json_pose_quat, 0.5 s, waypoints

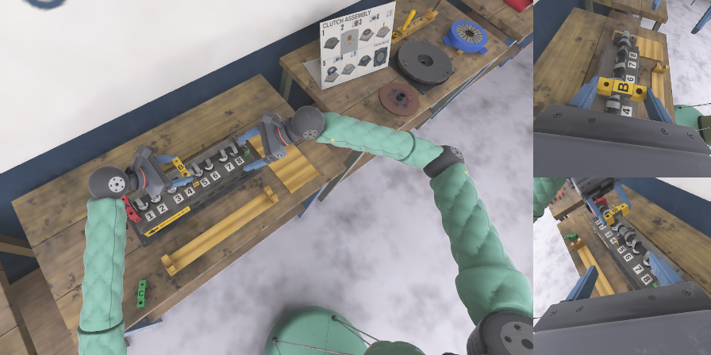R 801 -113 255, 35 73 -59, 90 -43 0, 90. L 885 66 210, 1 -81 -58, -100 -1 0, 76. Base. Camera 481 118 983, 28 -30 -91, -59 -80 8
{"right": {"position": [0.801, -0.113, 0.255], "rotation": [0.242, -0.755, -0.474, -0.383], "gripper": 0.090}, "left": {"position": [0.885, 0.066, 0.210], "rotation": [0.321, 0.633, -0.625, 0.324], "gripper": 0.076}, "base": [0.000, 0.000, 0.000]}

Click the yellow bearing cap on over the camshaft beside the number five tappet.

{"right": {"position": [0.800, -0.113, 0.256], "rotation": [0.241, -0.755, -0.475, -0.383]}, "left": {"position": [0.892, 0.049, 0.177], "rotation": [0.320, 0.632, -0.627, 0.324], "gripper": 0.063}}
